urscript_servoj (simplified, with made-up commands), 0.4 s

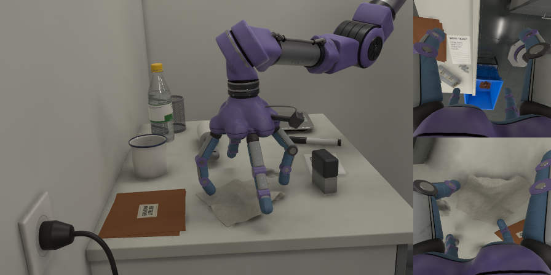R joints 44 13 56 53 -125 78, 710 -394 27, 0 0 -100, 76 -65 0, 130, tips 0 -76 179, 140 0 162, 0 74 179, -140 0 163. L joints 55 0 61 112 158 -158, 737 258 187, 0 0 -100, 0 -100 0, 195, tips 0 110 179, 110 0 179, 0 -110 179, -110 0 179. Camera 1394 99 408, -72 -62 -32, -64 77 -6
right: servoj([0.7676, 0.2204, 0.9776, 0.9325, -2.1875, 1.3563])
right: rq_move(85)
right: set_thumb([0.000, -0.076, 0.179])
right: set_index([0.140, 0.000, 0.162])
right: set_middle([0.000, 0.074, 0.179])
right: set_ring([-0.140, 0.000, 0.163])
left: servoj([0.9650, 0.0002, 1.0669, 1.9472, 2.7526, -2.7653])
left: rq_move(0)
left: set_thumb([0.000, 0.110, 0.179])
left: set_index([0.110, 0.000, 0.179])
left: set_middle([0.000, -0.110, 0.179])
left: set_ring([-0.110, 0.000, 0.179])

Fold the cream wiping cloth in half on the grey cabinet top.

right: servoj([0.7926, 0.2268, 1.0063, 1.0005, -2.2857, 1.4110])
right: rq_move(136)
right: set_thumb([0.000, -0.056, 0.179])
right: set_index([0.146, 0.000, 0.157])
right: set_middle([0.000, 0.053, 0.179])
right: set_ring([-0.146, 0.000, 0.157])
